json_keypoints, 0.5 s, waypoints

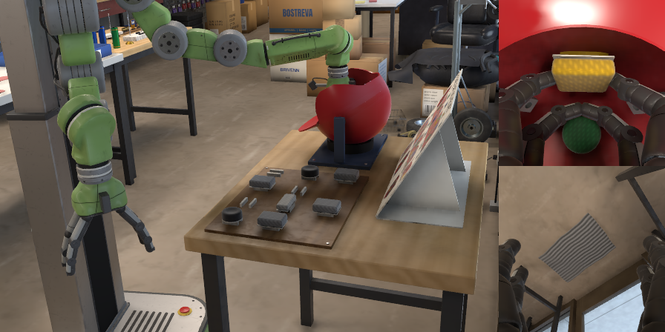R 260 -550 95, 0 0 -100, 78 63 0, 126, tips 18 -74 147, 18 74 147, -18 74 147, -18 -74 147. L 641 300 73, 3 -1 -100, 19 98 0, 51, tips 18 34 146, 18 -33 146, -18 -5 141, -18 5 141. Base. Camera 730 -1446 629, -20 91 -36, 98 19 -6
{"right": {"points": [260.4, -549.9, 215.2, 203.6, -595.5, 95.1, 317.3, -503.8, 95.3], "thumb": [18.4, -73.8, 146.7], "index": [18.4, 73.7, 146.7], "middle": [-18.4, 73.7, 146.7], "ring": [-18.4, -73.7, 146.7]}, "left": {"points": [637.1, 301.0, 192.6, 647.7, 335.1, 72.7, 634.2, 265.5, 72.6], "thumb": [18.1, 34.1, 145.8], "index": [18.4, -32.9, 146.0], "middle": [-18.4, -4.7, 140.6], "ring": [-18.4, 5.1, 140.6]}, "base": [0.0, 0.0, 0.000]}

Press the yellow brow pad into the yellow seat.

{"right": {"points": [261.0, -549.1, 215.1, 204.3, -595.4, 95.3, 317.9, -503.5, 95.0], "ring": [-18.4, -73.6, 146.7]}, "left": {"points": [628.5, 302.9, 181.6, 638.3, 329.3, 61.6, 627.5, 274.4, 61.7], "thumb": [18.3, 0.9, 134.2], "index": [18.4, 14.3, 125.0], "middle": [-18.4, 18.8, 126.2], "ring": [-18.4, -19.1, 125.4]}, "base": [-0.1, 0.0, 0.000]}
